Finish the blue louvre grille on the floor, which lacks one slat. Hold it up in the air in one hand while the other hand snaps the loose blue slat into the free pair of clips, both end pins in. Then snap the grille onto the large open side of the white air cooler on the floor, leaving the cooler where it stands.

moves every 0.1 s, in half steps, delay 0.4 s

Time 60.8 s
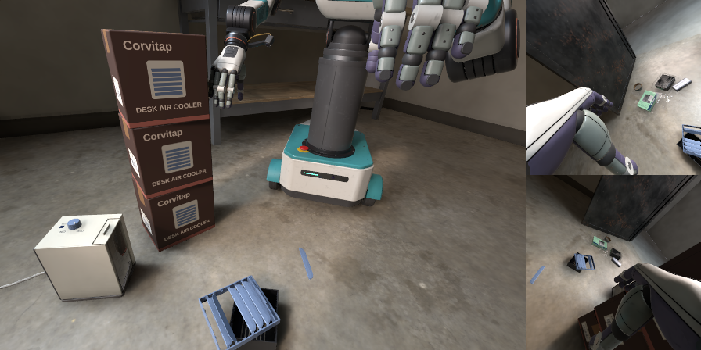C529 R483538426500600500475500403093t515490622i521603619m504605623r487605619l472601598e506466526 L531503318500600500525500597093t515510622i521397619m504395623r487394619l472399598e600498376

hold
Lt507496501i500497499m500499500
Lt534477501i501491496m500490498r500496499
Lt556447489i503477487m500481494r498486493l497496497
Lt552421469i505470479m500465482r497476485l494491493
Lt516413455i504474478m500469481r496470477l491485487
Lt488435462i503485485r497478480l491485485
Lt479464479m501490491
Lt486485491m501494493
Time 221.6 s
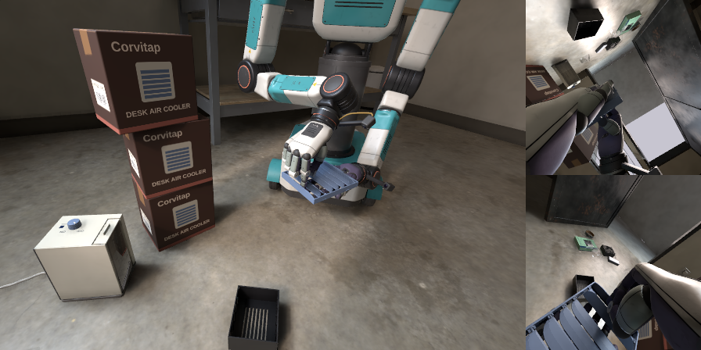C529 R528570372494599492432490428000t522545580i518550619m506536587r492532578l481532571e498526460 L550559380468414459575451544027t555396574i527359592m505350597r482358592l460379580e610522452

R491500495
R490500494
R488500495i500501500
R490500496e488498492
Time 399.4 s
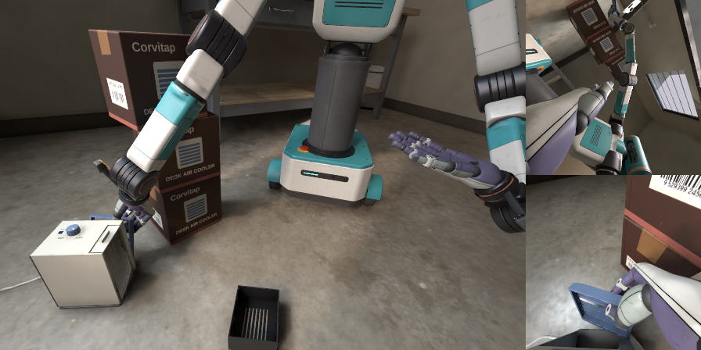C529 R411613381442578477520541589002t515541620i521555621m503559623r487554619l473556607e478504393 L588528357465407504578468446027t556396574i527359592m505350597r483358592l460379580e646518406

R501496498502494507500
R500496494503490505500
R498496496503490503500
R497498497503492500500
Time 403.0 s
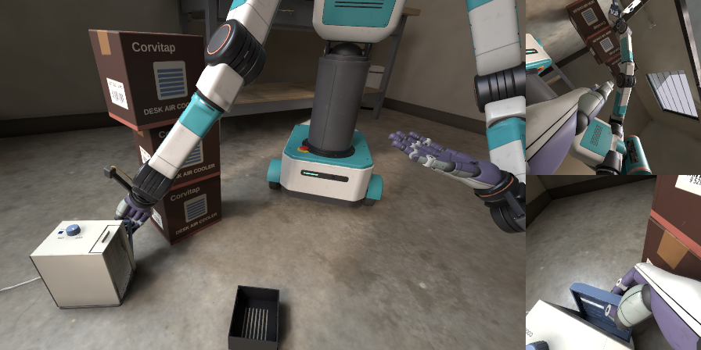C529 R410613376442571461484537591004t515538621i520555621m503559623r488553619l473556607e488507392 L588528357465407504578468446027t556396574i527359592m505350597r483358592l460379580e646518406

R491500498488516495500i500504501l500501500
R493500499489514498500t501499500i500507502m500503500r500502499l501501500
R491496498490510502500t501499500i500506501l501501500
R492496501492506503500t502499500i500505501m500503500r500503500l500504500
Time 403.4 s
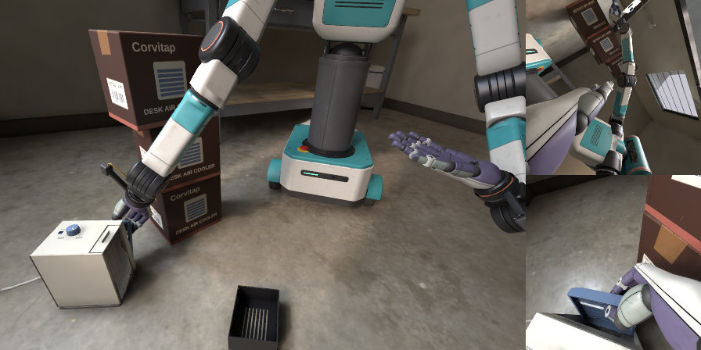C529 R408613377439570463497545589005t515537621i520554620m503560623r488555619l473558608e484506392 L588528357465407504578468446027t556396574i527359592m505350597r483358592l460379580e646518406

R493496499493504505500t502494500i500506501m500504500r500507501l499507500
R494496498493504505500t501494500r500507501l499507500
R496496499492506503500t500492500i501507500m501504500r500510500l500509500
R496496502492506503500t499496501i501505500r500506500l500505500
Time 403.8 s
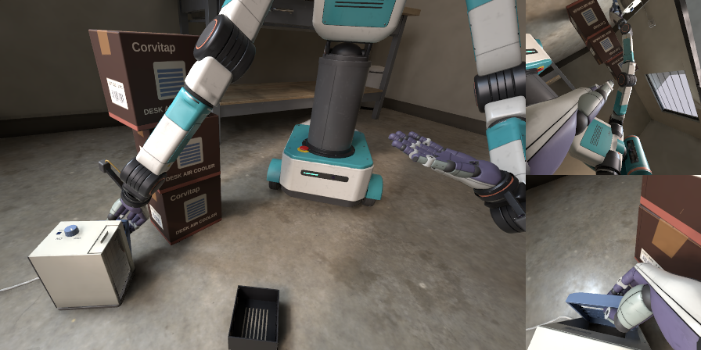C529 R407613376436568463503551586012t514535621i520561622m503563623r488557618l474560608e482505392 L588528357465407504578468446027t556396574i527359592m505350597r483358592l460379580e646518406

R499498502492504503500t499496501i500506500m501504500r500507500l500505500
R499498502492504503500t500497501i500505501
R497498500492504503500t500496500i500505500m500504500r500505500l500504500
R497496500493506505500i500504500m500503500
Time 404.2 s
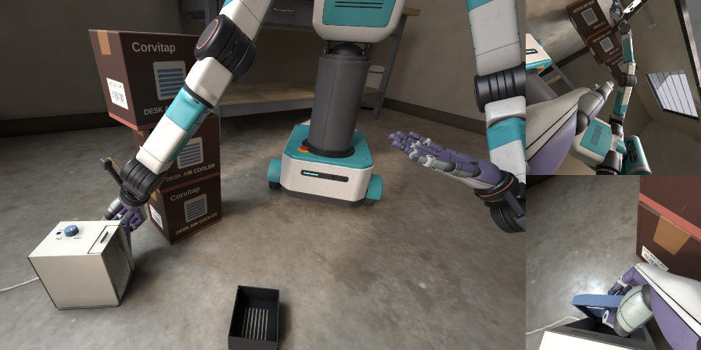C529 R406612376433563462505556583025t516528621i521568622m504567623r488566619l473570608e483505392 L588528357465407504578468446027t556396574i527359592m505350597r483358592l460379580e646518406

R496496502495506503500t500495500i500504500m500504500r500504500l500504500
R496498502495506503500t500497500i500502500r500502500
R493498502495506503500t500495500i500503500m500505500r500504500l499504499
R496498502496506502500t500497500
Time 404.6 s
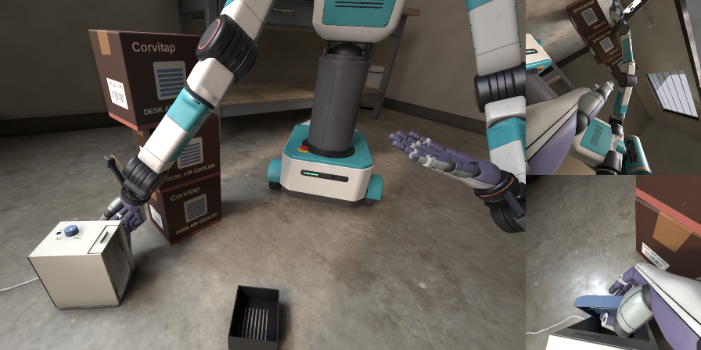C529 R405611376430559460506561579034t515524622i521574623m504571623r488572619l473574608e484505392 L588528357465407504578468446027t556396574i527359592m505350597r483358592l460379580e646518406

R495496503494506500500t500495500i500504500m500505500r500505500l500504499
R494496500493506502500t500497500m500502500r500503500
R494494500493508505500t500496500i500504500m500503500r500504500l500504499
R496496499493508505500
